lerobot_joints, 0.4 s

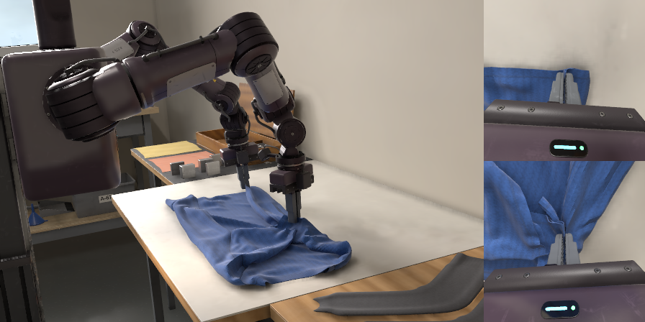R joints 107 2 -129 77 -56 24 -130, 533 -13 870, 0 0 -100, 89 46 0, 4. L joints -62 140 22 83 -39 23 36, 557 392 852, 9 1 -100, 99 -11 9, 3. Torso joints 711. Base. Camera 9 -1168 1307, 32 92 -22, 94 -34 -8
{"right_j1.pos": 106.7, "right_j2.pos": 1.8, "right_j3.pos": -128.6, "right_j4.pos": 77.0, "right_j5.pos": -55.6, "right_j6.pos": 24.0, "right_j7.pos": -130.2, "right_grip.pos": 4, "left_j1.pos": -61.9, "left_j2.pos": 140.2, "left_j3.pos": 22.2, "left_j4.pos": 82.5, "left_j5.pos": -39.2, "left_j6.pos": 22.6, "left_j7.pos": 36.3, "left_grip.pos": 3, "t1.pos": 710.8, "forward.pos": 0.0, "left.pos": 0.0, "turn_left.pos": 0.0}

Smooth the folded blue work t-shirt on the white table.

{"right_j1.pos": 106.9, "right_j2.pos": 0.5, "right_j3.pos": -129.1, "right_j4.pos": 70.5, "right_j5.pos": -57.4, "right_j6.pos": 28.0, "right_j7.pos": -130.3, "right_grip.pos": 5, "left_j1.pos": -60.5, "left_j2.pos": 138.4, "left_j3.pos": 22.3, "left_j4.pos": 82.9, "left_j5.pos": -38.6, "left_j6.pos": 20.9, "left_j7.pos": 37.2, "left_grip.pos": 5, "t1.pos": 710.8, "forward.pos": 0.1, "left.pos": 0.0, "turn_left.pos": 0.0}
